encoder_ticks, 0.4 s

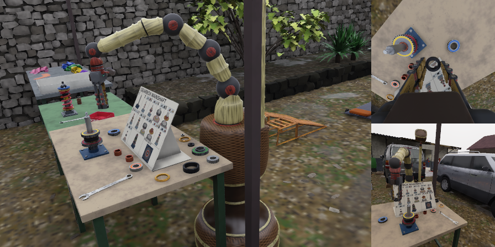R joints 24 24 17 68 0 72 13, 648 -272 231, -1 0 -100, -60 -80 1, 43. Torso joints 106. Base. Camera 985 1333 670, -42 -84 -35, -88 48 -7
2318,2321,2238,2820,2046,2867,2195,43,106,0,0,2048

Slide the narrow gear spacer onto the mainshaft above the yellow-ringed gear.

2246,2447,2165,2658,2050,2973,2266,34,106,0,0,2048
